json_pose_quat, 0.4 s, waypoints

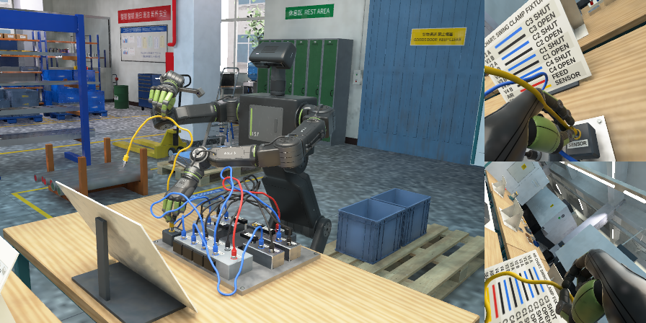R 635 -16 429, 57 23 -79, 56 60 57, 0, tips 18 36 107, 19 51 108, 7 45 63, -10 43 56, -22 42 51. L 611 0 99, 10 -8 -99, -98 -18 -8, 2, tips 15 -38 124, 24 -56 125, 6 -54 124, -10 -40 66, -22 -39 60. Base. Camera 1553 1011 612, -77 -60 -23, -62 79 3
{"right": {"position": [0.635, -0.016, 0.429], "rotation": [0.225, 0.384, 0.865, 0.231], "gripper": 0.000, "thumb": [0.018, 0.036, 0.107], "index": [0.019, 0.051, 0.108], "middle": [0.007, 0.045, 0.063], "ring": [-0.010, 0.043, 0.056], "little": [-0.022, 0.042, 0.051]}, "left": {"position": [0.611, 0.000, 0.099], "rotation": [0.001, -0.766, 0.639, -0.063], "gripper": 0.002, "thumb": [0.015, -0.038, 0.124], "index": [0.024, -0.056, 0.125], "middle": [0.006, -0.054, 0.124], "ring": [-0.010, -0.040, 0.066], "little": [-0.022, -0.039, 0.060]}, "base": [0.000, 0.000, 0.000]}

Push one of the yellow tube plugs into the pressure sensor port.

{"right": {"position": [0.636, -0.016, 0.429], "rotation": [0.225, 0.384, 0.865, 0.230], "thumb": [0.018, 0.043, 0.103], "index": [0.020, 0.044, 0.104], "little": [-0.021, 0.041, 0.051]}, "left": {"position": [0.610, 0.000, 0.085], "rotation": [-0.001, -0.767, 0.639, -0.059], "gripper": 0.003, "thumb": [0.016, -0.038, 0.125], "middle": [0.006, -0.056, 0.126], "ring": [-0.011, -0.040, 0.066], "little": [-0.021, -0.039, 0.060]}}
